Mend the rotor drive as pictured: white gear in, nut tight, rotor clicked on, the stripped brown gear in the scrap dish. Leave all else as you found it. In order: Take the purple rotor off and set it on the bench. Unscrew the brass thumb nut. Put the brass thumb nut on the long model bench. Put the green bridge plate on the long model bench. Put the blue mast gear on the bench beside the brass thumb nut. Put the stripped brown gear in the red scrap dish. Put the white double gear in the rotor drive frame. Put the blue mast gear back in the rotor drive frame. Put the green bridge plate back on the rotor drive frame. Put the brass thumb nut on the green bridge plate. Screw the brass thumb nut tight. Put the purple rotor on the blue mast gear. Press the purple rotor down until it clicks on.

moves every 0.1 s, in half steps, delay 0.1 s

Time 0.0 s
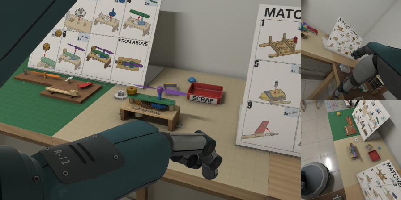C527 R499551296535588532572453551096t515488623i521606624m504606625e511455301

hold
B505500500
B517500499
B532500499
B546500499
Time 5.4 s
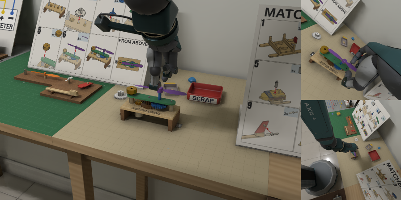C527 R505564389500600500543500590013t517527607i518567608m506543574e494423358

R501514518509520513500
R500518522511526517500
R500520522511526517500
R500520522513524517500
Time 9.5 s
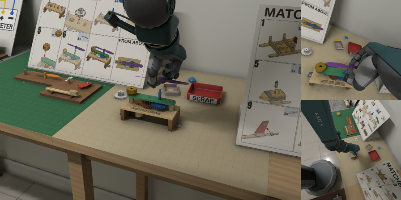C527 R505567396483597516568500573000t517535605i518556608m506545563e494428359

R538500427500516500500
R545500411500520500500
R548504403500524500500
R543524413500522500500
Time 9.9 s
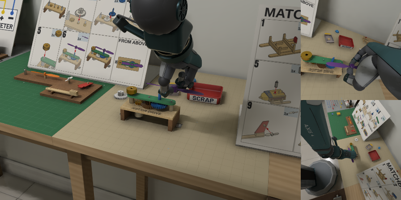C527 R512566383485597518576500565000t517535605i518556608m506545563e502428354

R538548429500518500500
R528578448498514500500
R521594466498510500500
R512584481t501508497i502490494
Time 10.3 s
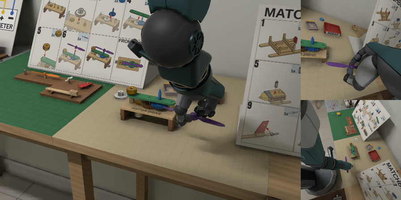C527 R519576368487597520584500555000t517535605i518556608m506545563e512438348

R505560492
R502538496
R502524498
R502516498
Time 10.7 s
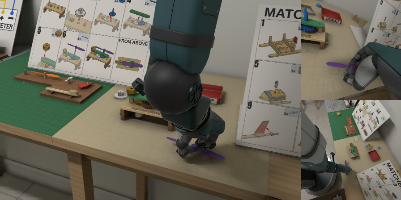C527 R521590366487597520585501553001t517535605i519556608m506545563e512452346

R500510500t501506498i502492496
Rt500502499i500497499
Rt500499500i500501501
Rt500497501i499503501
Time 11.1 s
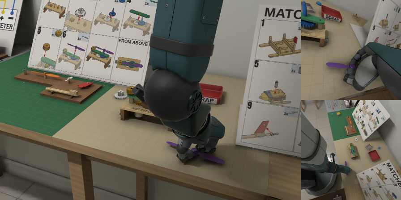C527 R521591366487597520585500553001t517535606i519556608m506545563e512454345

Rt500495501i499505500
Rt500491501i499511500m500499505
Rt499490502i498512500m500500506
R498504500t499490502i498511501m500500506
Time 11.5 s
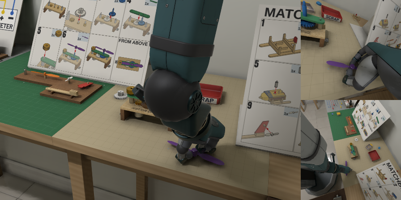C527 R521592366487597520585500553006t518531605i518560607m506545564e512454345

Rm500500506
Rt500499501i500499500m500499505
Rt500505499i501494498m500499502
Rt501509498i502490497m500500497
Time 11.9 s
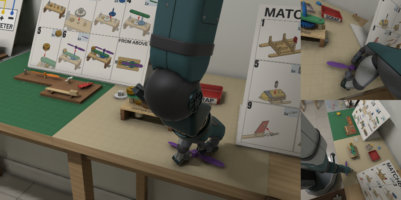C527 R521591366487597520585500553017t517525606i517569607m506544572e512453345

Rt500509498i501491497m500500497
R502502500t500507499m500500497
R502492500t499496501i499505503m500499504
R500478500t499489503i498510503m500499504
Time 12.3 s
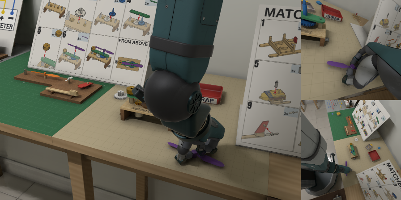C527 R521592365487597520585501553003t518534604i519560604m506544570e512454345

R500460500t499488503i498511503
R498444502t499494502i499505501m500501502
R493426510500496500500t500499500
R486414519498490498500
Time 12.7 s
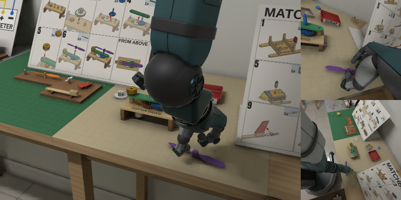C527 R521584365487597520585500553018t517523607i517570608m506543574e513446346

R478424530496482496500t500501500
R469446542494476496500
R462472551492472495500
R457488559492470493500
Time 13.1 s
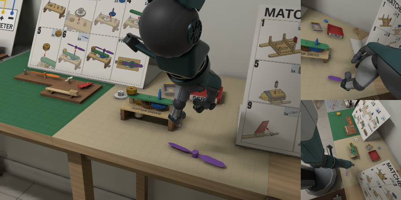C527 R517569371488598516578499562018t517524607i517570608m506544575e509431350

R453498561494468494500
R453500561495468492500
R453500561495468492500
R453498563495468492500
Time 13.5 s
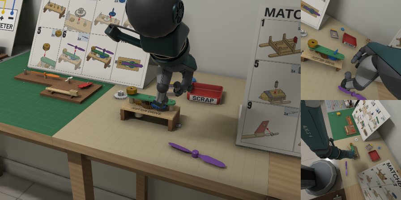C527 R508568382491599508563499578018t517524607i517570608m506544575e500428356

R451498562495468492500
R451500560495470492500
R456500553494474494500
R463502543496478494500
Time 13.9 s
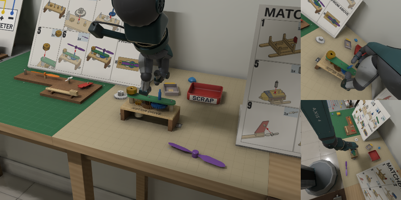C527 R499568395496600503543499590018t517524607i517570608m506544575e490428361

R473518532498484496500
R482534521498490498500
R491534511
R496524506
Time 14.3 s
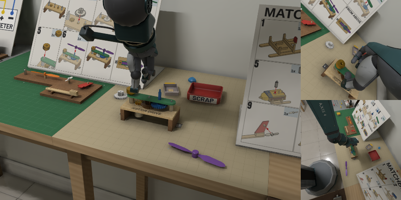C527 R494572402500600500532500595018t517524607i517570608m506544575e485431363

R498514502
R498510500
hold
hold
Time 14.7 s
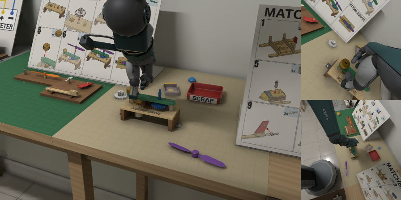C527 R493575403500600500532500595018t517524607i517570608m506544575e484435363

hold
R497500486
R490500475500498498500
R461500489500490498500
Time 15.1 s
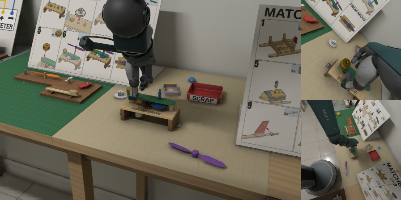C527 R493576402500600500532500595018t517524607i517570608m506544575e484435363

R437500515500484500500
R455502539
R494502548i501495498
R540498527500508500500
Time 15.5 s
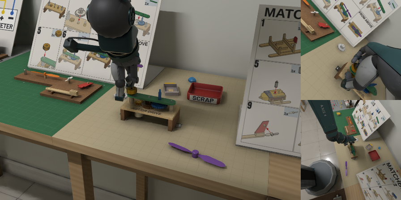C527 R484576404500600500524500597018t517524607i517571608m506544575e479435365

R565498491500514500500
R545498463502512500500
R505500456502504500500t497505498
R458502473500492500500
